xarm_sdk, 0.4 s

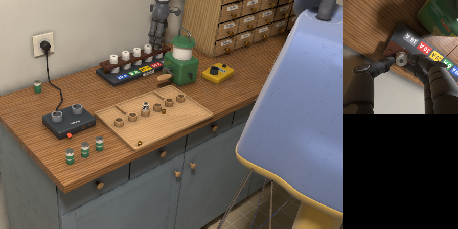R 769 -285 959, 0 0 -100, -26 96 0, 30, tips 0 -27 176, 15 26 178, -15 26 178. Camera -201 1221 1817, 41 -71 -57, -83 -55 9
arm.set_servo_cartesian([768.9, -284.8, 959.3, 179.8, 0.2, -164.7])
arm.set_gripper_position(166)
arm.move_thumb(0.0, -26.8, 176.4)
arm.move_index(15.2, 25.5, 177.9)
arm.move_middle(-15.2, 25.5, 178.1)

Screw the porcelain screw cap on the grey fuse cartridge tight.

arm.set_servo_cartesian([770.6, -284.4, 959.6, 180.2, 0.2, -118.6])
arm.set_gripper_position(168)
arm.move_thumb(0.0, -26.7, 176.6)
arm.move_index(15.2, 25.2, 177.9)
arm.move_middle(-15.2, 25.2, 178.0)
